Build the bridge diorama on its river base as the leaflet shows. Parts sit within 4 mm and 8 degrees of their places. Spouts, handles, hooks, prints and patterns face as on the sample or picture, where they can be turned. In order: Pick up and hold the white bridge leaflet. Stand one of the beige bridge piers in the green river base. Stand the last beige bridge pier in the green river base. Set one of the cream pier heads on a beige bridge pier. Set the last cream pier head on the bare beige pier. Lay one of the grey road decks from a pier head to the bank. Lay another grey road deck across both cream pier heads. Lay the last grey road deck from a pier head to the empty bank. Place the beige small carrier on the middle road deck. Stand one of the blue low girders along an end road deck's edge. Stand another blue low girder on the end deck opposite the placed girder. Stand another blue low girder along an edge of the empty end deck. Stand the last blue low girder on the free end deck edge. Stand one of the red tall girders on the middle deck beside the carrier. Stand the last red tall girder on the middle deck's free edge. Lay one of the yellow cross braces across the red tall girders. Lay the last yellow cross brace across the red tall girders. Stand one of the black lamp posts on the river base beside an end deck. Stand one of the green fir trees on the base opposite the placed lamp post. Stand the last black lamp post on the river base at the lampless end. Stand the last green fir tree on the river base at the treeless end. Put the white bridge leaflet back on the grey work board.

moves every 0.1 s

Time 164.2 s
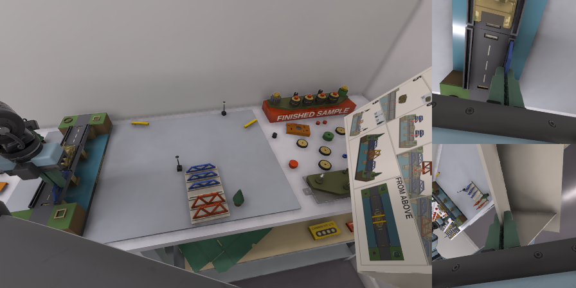C546 R614543307453587517581550470003e637530229 L393617323499600501599501517003e355545259 E515546

hold
hold
L500505500
L500509500
L500508500
hold
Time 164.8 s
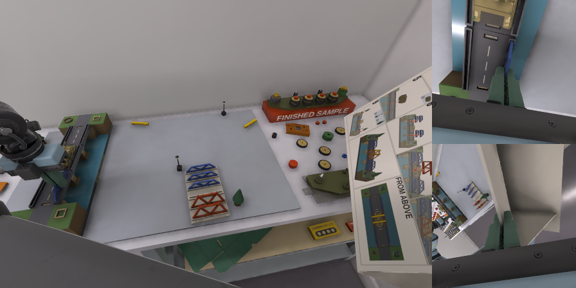C546 R614543307453587517581550470003e637530229 L393618324499600500599501517003e355545260 E515546

hold
hold
L500504500
L500501500501500500511
L500500500
hold
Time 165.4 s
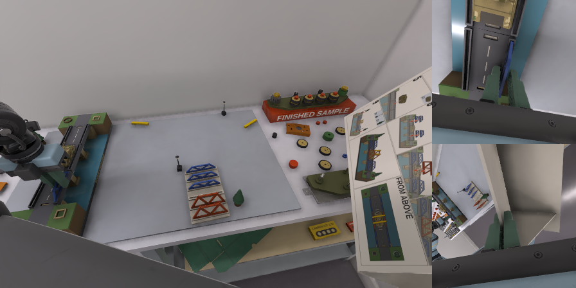C546 R614543307453587517581550470003e637530229 L393618323499600501599501517014e356545259 E515546

hold
L500499500
L500493500
L500486500
L501481500
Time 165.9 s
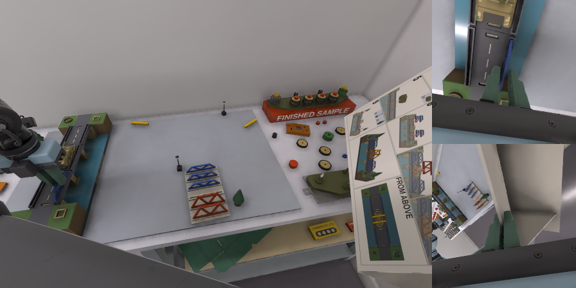C546 R614543307453587517581550470003e637530229 L393614323499600501599501517014e355544258 E515546

L504479500500502500500
L512485501499506500500
L522493502499510500504
L532499504500514500500
L538501504500517500500
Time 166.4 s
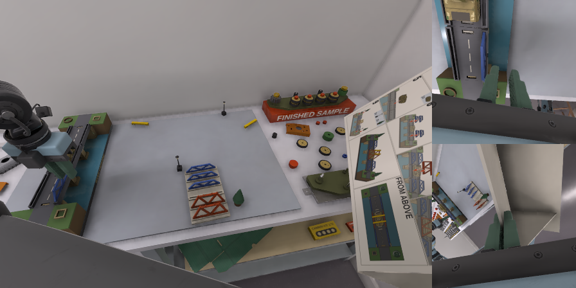C546 R614543307453587517581550470003e637530229 L405609325499600501600501499018e357546264 E515546

L540503503500518500500
L539504503500518499500
L540505503500519499500
L540505504500519500500e517511532
L540505504500518500500e519509532
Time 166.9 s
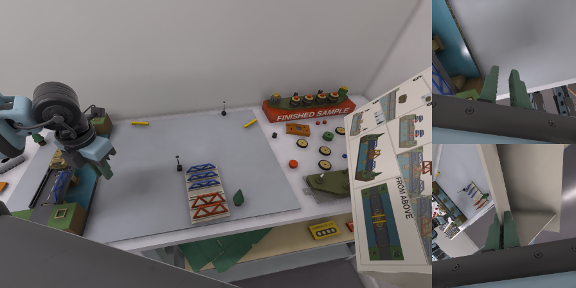C546 R614543307453587517581550470003e637530229 L427611327499600501593501464018e364553280 E515546

L539504504500518500500
L539505503500518500500
L540504504500518499500
L539504504500518499500
L539504503500518500500
